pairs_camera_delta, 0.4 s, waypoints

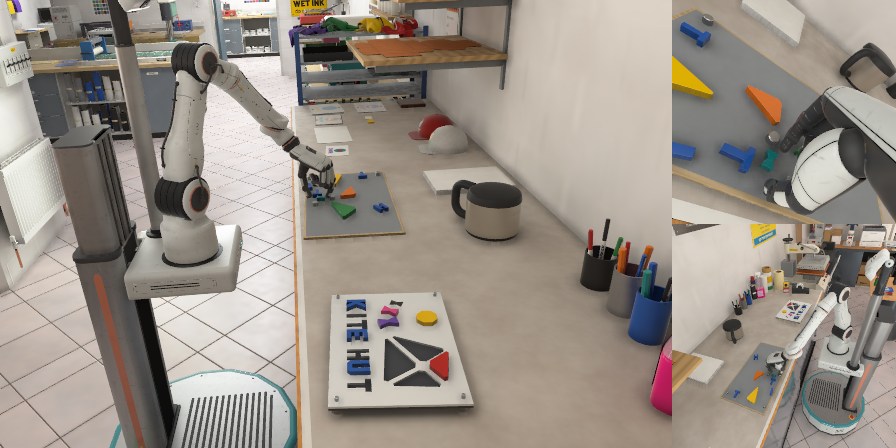R -62 -110 1915, 4 90 43, 100 -1 -8, 26, tips 21 33 177, 21 100 178, 9 62 105, -14 57 94, -30 56 85. Base. Camera 764, -4 -90 -43

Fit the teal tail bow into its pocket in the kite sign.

position x=+1 y=+7 z=+10 rotation rx=+0.0 ry=+0.0 rz=-0.1 grip=-1 thumb thumb_x=+1 thumb_y=+1 thumb_z=-1 index index_x=+0 index_y=+0 index_z=+0 middle middle_x=-1 middle_y=+0 middle_z=+0 ring ring_x=-1 ring_y=+0 ring_z=+0 little little_x=+0 little_y=+0 little_z=+0 | base forward=+0 left=+0 turn_left=+0.0
